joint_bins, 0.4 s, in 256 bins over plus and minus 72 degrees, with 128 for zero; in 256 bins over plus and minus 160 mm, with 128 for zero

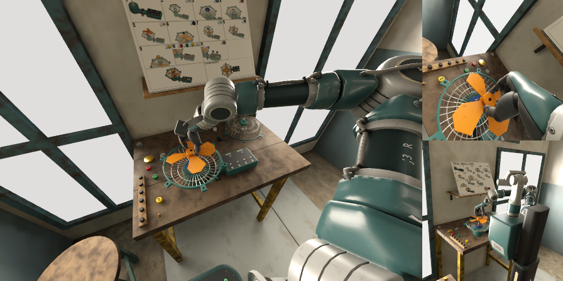R joints 124 55 -113 126 87 -56 44, 411 -84 166, -2 0 -100, 86 51 -2, 16, tips 16 25 124, 16 68 126, 7 45 62, -10 43 55, -22 42 50. Torso joints 562. Base. Head -21 43. Camera 70 -33 498, 71 -26 -66, -36 -93 -2

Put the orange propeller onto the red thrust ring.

127 128 127 128 126 129 129 2 128 128 128 128 128 128 128 128 128 128 128 128 128 128 128 128 128 128 128 128 128
